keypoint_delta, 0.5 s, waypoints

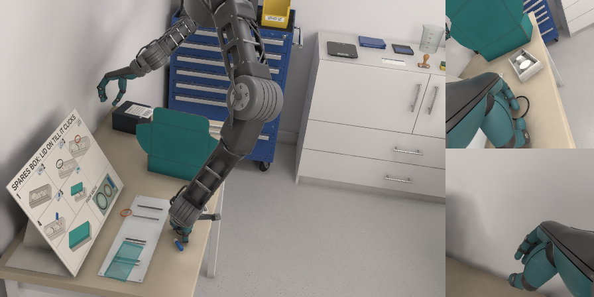R -326 828 1627, -25 93 -29, -96 -21 17, 26, tips 15 27 125, 21 67 125, 4 67 125, -13 68 121. L -29 1020 1169, -1 100 5, 20 5 -98, 7, tips 17 -31 106, 18 -63 108, 6 -43 74, -10 -40 66. Base. Camera 1017, 4 52 85, 100 -9 0

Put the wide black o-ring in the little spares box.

R500500500504501500496499501t500500500i500500500m500500500r500500500 L500506501499500505502501492t500495501i500504501m500500500r500500500 B500500500
